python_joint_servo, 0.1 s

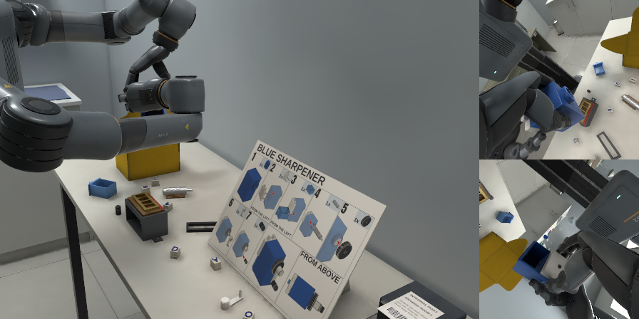R joints 55 53 -66 96 -25 70 -10, 433 54 377, 5 99 -11, -99 4 -17, 56, tips 17 9 124, 27 81 125, 6 82 125, -14 43 56. L joints 67 54 -48 114 119 -111 -105, 441 107 359, 16 -9 -98, 98 -6 16, 51, tips 18 -15 124, 27 -82 125, 6 -82 125, -16 -82 121. Torso joints 773. Base. Camera 502 -1062 661, 13 92 -37, 99 -13 3
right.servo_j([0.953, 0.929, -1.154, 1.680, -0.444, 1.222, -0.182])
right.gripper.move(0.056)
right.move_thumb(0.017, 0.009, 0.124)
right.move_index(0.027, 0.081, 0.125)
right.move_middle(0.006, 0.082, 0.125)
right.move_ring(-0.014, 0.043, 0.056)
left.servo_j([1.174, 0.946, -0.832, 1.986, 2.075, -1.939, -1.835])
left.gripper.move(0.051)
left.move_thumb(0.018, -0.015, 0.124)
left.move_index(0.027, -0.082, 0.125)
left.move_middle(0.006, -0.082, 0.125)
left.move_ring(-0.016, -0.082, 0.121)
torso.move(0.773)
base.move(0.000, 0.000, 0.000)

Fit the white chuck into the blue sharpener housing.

right.servo_j([0.952, 0.928, -1.154, 1.681, -0.444, 1.220, -0.182])
right.gripper.move(0.062)
right.move_thumb(0.017, 0.004, 0.124)
right.move_index(0.027, 0.087, 0.125)
right.move_middle(0.006, 0.087, 0.125)
right.move_ring(-0.014, 0.043, 0.058)
left.servo_j([1.175, 0.946, -0.831, 1.986, 2.077, -1.939, -1.833])
left.gripper.move(0.036)
left.move_thumb(0.025, -0.070, 0.099)
left.move_index(0.024, -0.046, 0.115)
left.move_middle(0.006, -0.063, 0.120)
left.move_ring(-0.016, -0.074, 0.120)
